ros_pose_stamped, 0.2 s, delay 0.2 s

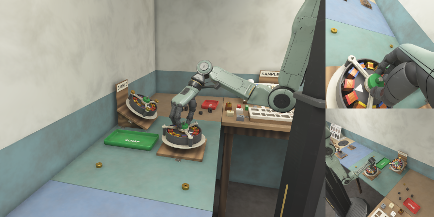R 238 403 124, -1 2 -100, -43 90 3, 28, tips 20 33 148, 29 83 150, 5 77 148, -14 52 68. Base. Camera -690 608 512, 94 -11 -32, -12 -99 0
pose: {position: {x: 0.2379, y: 0.4029, z: 0.1238}, orientation: {x: 0.220, y: -0.975, z: -0.012, w: 0.005}}
gripper: {position: 0.0275}
thumb: {thumb_x: 0.0203, thumb_y: 0.0332, thumb_z: 0.1481}
index: {index_x: 0.0291, index_y: 0.0831, index_z: 0.1496}
middle: {middle_x: 0.0047, middle_y: 0.0766, middle_z: 0.1482}
ring: {ring_x: -0.0137, ring_y: 0.0520, ring_z: 0.0678}
base: {forward: 0.0000, left: 0.0000, turn_left: 0.000}

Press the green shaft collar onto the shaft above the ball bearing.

pose: {position: {x: 0.2371, y: 0.4024, z: 0.1267}, orientation: {x: 0.221, y: -0.975, z: -0.010, w: 0.005}}
gripper: {position: 0.0293}
thumb: {thumb_x: 0.0203, thumb_y: 0.0319, thumb_z: 0.1481}
index: {index_x: 0.0292, index_y: 0.0842, index_z: 0.1497}
middle: {middle_x: 0.0047, middle_y: 0.0777, middle_z: 0.1482}
